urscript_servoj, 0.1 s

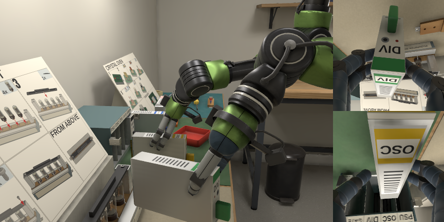R joints -27 0 85 -47 -79 -52, 531 -100 937, 48 8 -87, -12 99 3, 52, tips 0 -35 145, 12 35 147, -12 35 147. L joints -1 -31 125 -35 -61 -91, 386 249 1020, 42 -15 -89, 34 94 0, 28, tips 0 23 145, 12 -23 146, -12 -23 146. Torso joints 833. Base. Camera 366 678 1286, 16 -94 -31, -99 -17 -2
servoj([-0.4753, 0.0022, 1.4863, -0.8142, -1.3855, -0.9022]) # right
rq_move(149) # right
set_thumb([0.000, -0.035, 0.145]) # right
set_index([0.012, 0.035, 0.147]) # right
set_middle([-0.012, 0.035, 0.147]) # right
servoj([-0.0210, -0.5335, 2.1767, -0.6036, -1.0665, -1.5896]) # left
rq_move(198) # left
set_thumb([0.000, 0.023, 0.145]) # left
set_index([0.012, -0.023, 0.146]) # left
set_middle([-0.012, -0.023, 0.146]) # left
set_torso([0.833])
set_base([0.000, 0.000, 0.0000])

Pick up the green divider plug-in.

servoj([-0.4773, -0.0011, 1.4904, -0.8144, -1.3874, -0.9013]) # right
rq_move(147) # right
set_thumb([0.000, -0.036, 0.145]) # right
set_index([0.012, 0.035, 0.146]) # right
servoj([-0.0197, -0.5368, 2.1794, -0.6032, -1.0616, -1.5874]) # left
rq_move(229) # left
set_thumb([0.000, -0.011, 0.129]) # left
set_index([0.012, 0.008, 0.133]) # left
set_middle([-0.012, 0.009, 0.131]) # left
set_base([0.000, 0.000, -0.0001])
